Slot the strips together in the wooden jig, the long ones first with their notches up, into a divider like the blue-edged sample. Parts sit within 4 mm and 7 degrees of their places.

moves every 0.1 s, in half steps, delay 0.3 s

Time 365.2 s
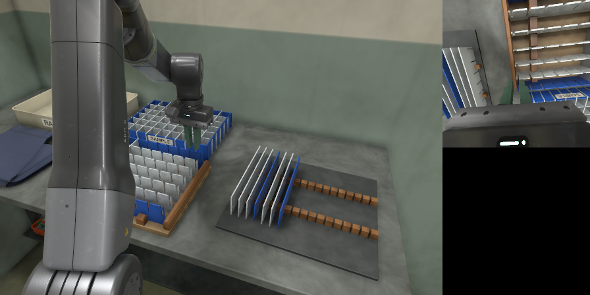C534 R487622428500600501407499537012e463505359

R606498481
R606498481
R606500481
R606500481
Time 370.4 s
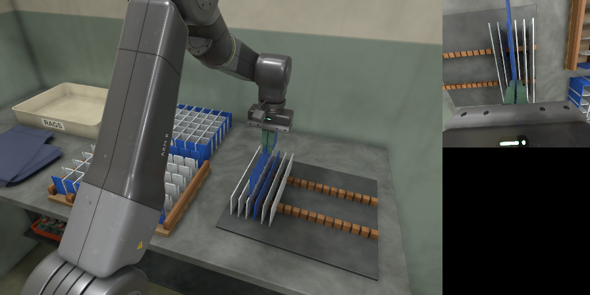C534 R527621422501600500408501540002e482509361

R394498519
R394500519500498500500
R394500519
R395498520
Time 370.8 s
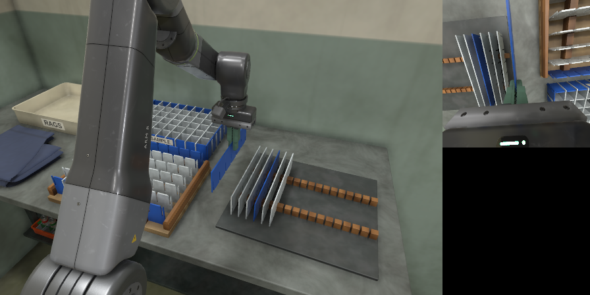C534 R504621427501600500408500539002e471507360

R394498519
R394498519500498503500
R394498519
R395498520
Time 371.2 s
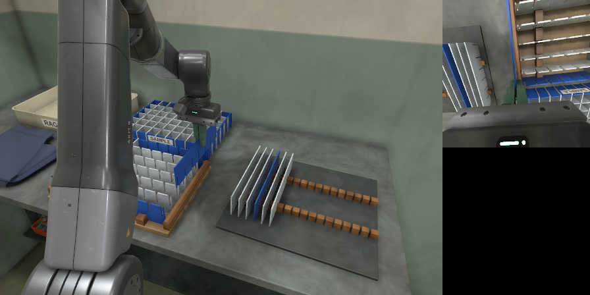C534 R480621432501600500408501538002e460506361

R395498520500498500500
R394500519
R394500519
R397498519
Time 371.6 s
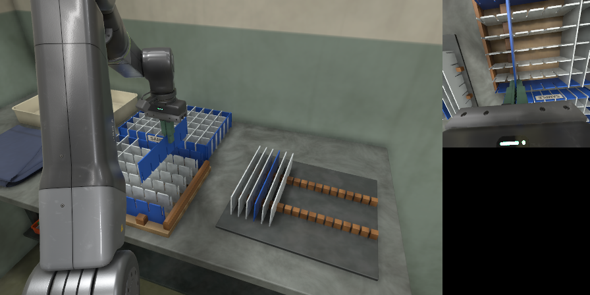C534 R457621436501600500407501537002e449507362

R397498519501498502500
R396498517
R396498517
R396500517
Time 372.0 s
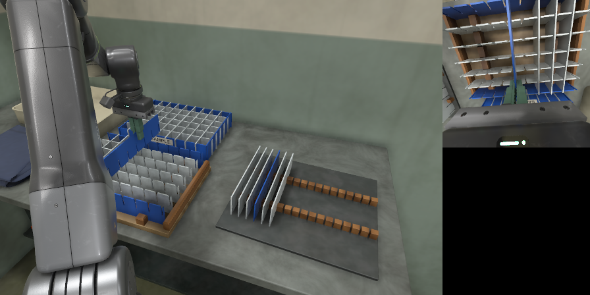C534 R433622441501600500407501536002e438511365

R397502519501498502500
R400506519
R408510516
R428510511
